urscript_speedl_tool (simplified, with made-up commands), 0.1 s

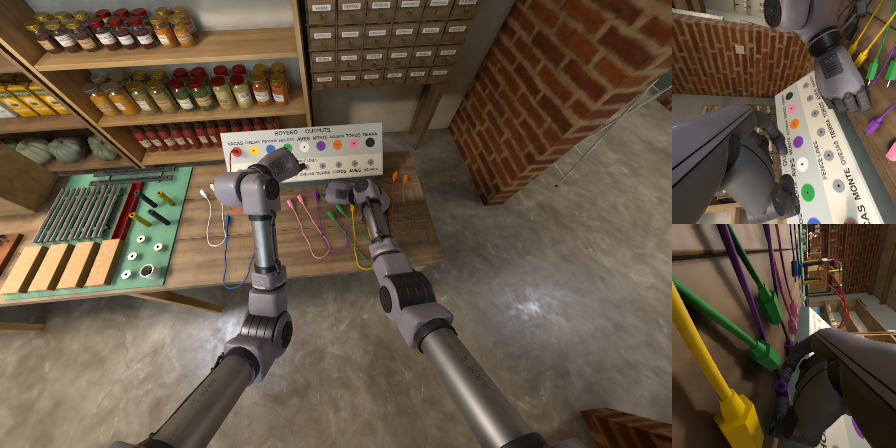R -14 713 501, -17 67 72, -99 -13 -10, 7, tips 15 29 109, 22 59 109, 5 43 74, -11 40 66, -27 37 59. L -150 522 457, -20 67 72, -91 14 -38, 12, tips 15 -27 109, 23 -66 110, 5 -44 74, -11 -40 66, -27 -38 59. Base. Head 0 63. Camera 1538, 0 89 46, 100 0 0

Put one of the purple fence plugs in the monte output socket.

right: speedl(in_tool([0.000, 0.000, 0.000, 0.00, 0.00, 0.00]), a=5)
right: rq_move(248)
right: set_thumb([-0.001, -0.012, -0.004])
right: set_index([0.000, 0.000, 0.000])
right: set_middle([0.000, 0.000, 0.000])
right: set_ring([0.000, 0.000, 0.000])
right: set_little([0.000, 0.000, 0.000])
left: speedl(in_tool([0.000, 0.000, 0.000, 0.00, 0.00, 0.00]), a=5)
left: rq_move(223)
left: set_thumb([0.000, 0.000, 0.000])
left: set_index([0.000, 0.000, 0.000])
left: set_middle([0.000, 0.000, 0.000])
left: set_ring([0.000, 0.000, 0.000])
left: set_little([0.000, 0.000, 0.000])
set_base([0.000, 0.000, 0.00])
set_head([0.00, 0.00])
